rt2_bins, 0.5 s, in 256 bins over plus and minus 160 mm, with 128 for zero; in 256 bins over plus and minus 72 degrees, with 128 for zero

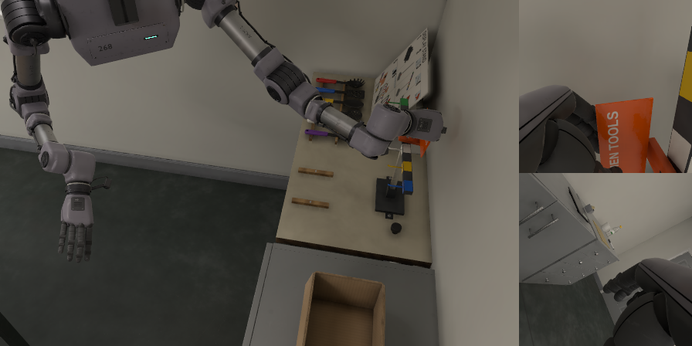R 368 -283 115, 34 -40 -85, 94 4 35, 96, tips 15 -12 123, 26 105 124, 5 106 125, -16 106 122, -40 102 103. L 523 672 313, -61 56 -56, -68 -73 1, 24, tips 15 -28 124, 22 -67 125, 5 -66 125, -11 -40 65, -27 -38 59. Base. Camera 1227 -119 1148, -64 27 -72, 40 92 -1

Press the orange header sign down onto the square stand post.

0 128 128 128 128 128 128 0 128 128 128 128 128 128 128 128 128 128 128 128 128 128 128 119 81 150 118 120 127 176 128 132 128 128 125 128 128 125 128 128 128 128 128 128 128 128 128 128
